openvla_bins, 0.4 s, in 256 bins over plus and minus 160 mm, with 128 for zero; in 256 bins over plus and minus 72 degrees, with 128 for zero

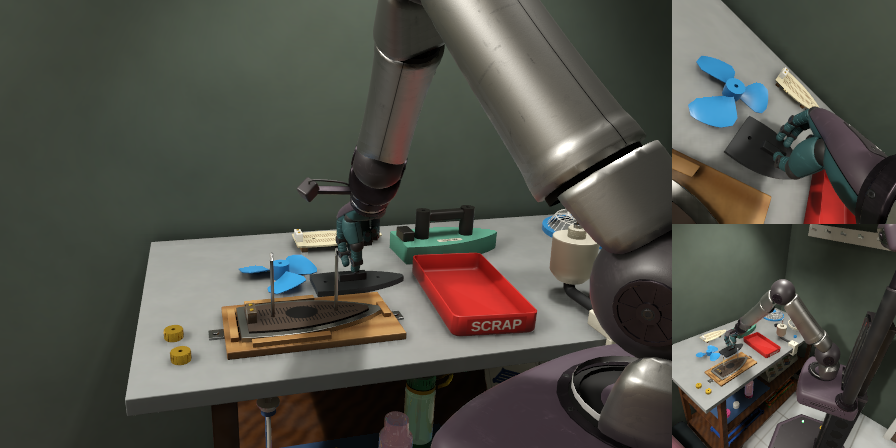R 30 68 1000, 5 93 36, -24 -34 91, 16, tips 16 33 123, 24 66 125, 6 63 124, -10 41 64, -21 39 58. Base. Camera 426, 1 -95 -32

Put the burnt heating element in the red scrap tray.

119 90 102 149 148 143 60 126 115 132 129 132 130 128 134 130 128 128 130 128 128 131 128 128 128
